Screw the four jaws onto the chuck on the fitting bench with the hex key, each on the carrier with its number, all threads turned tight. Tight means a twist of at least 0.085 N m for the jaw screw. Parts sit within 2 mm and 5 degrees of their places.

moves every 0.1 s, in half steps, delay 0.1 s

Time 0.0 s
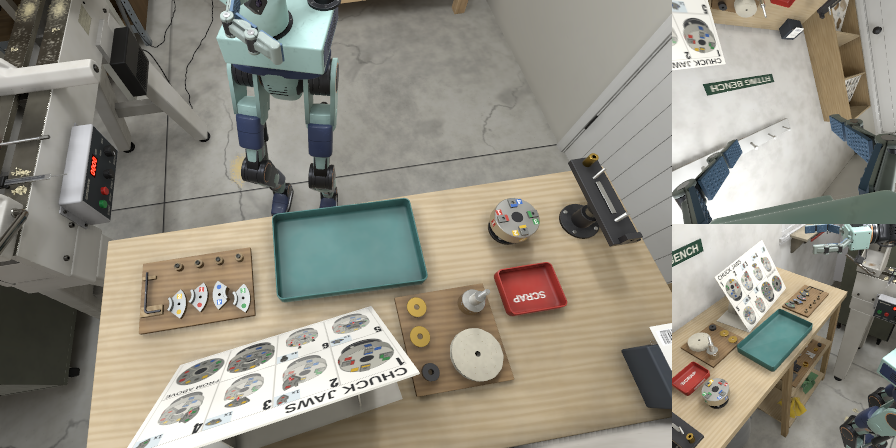C567 R491575349573506432568499573138e444532474

hold
B504501505
B513504518
B525509535
B535514550
B542517559
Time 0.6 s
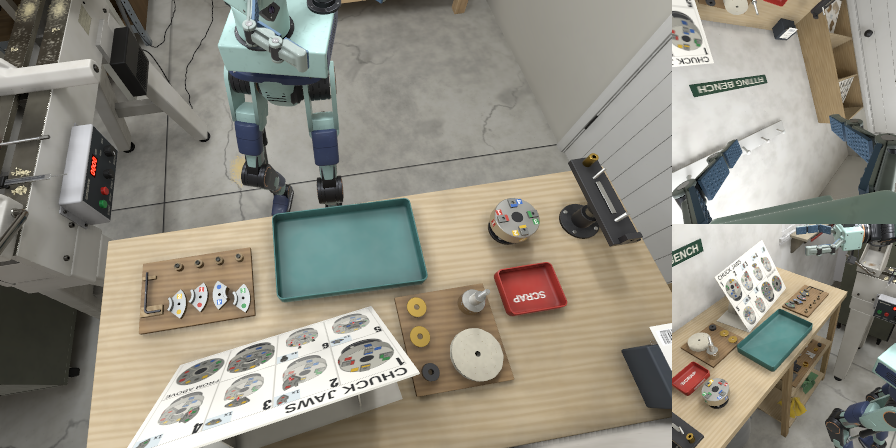C567 R501575345578506438562499578138e445532469

B546518565
B545517564
B540516557
B532513546
B521508531
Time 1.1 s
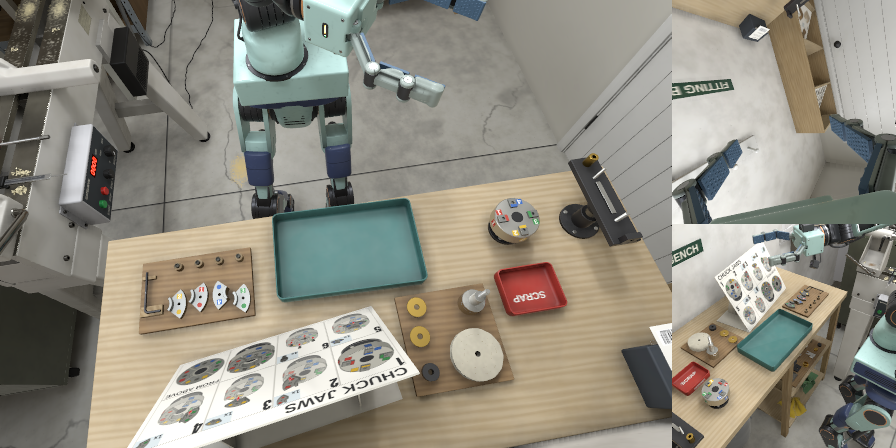C567 R533575335590507457543499590138e450532443

B509503513
hold
hold
hold
hold
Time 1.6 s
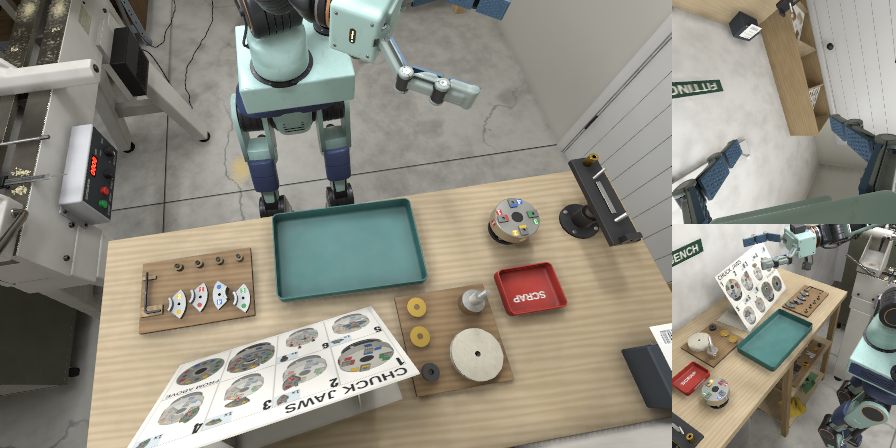C567 R539575335592506461540499592138e453532438

hold
hold
R501528482509500503460
R504560463517502505460
R503584449524502508460
R499598445526502510460
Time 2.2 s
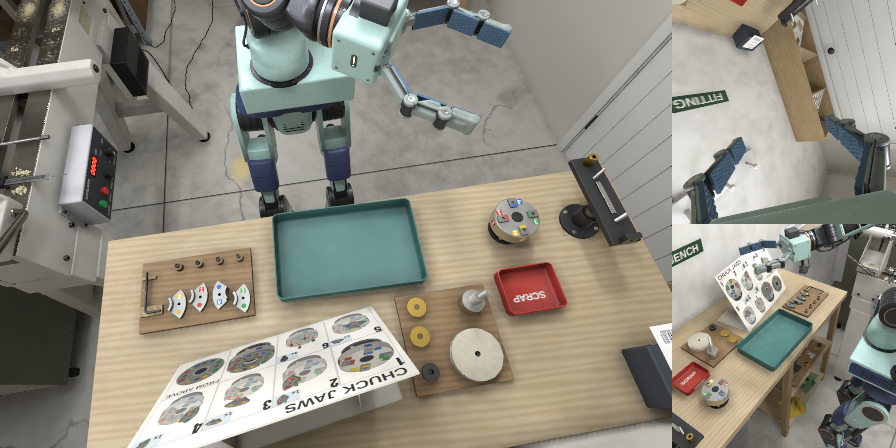C567 R539586328591514461540490591115e457530427

R489616437532504511460
R478634431539508512460
R459632428539512512460
R433618430539516514460
R399596442538524518460
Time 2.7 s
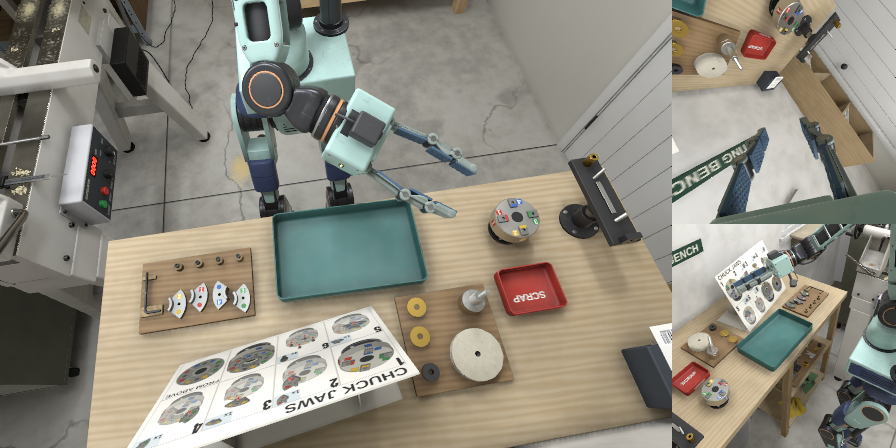C567 R533617312587533463547467582050e466532403

R370578453534530523500
R353562468529534526500
R348556477525536528500
R345556482521538531500
R345556484518536533500
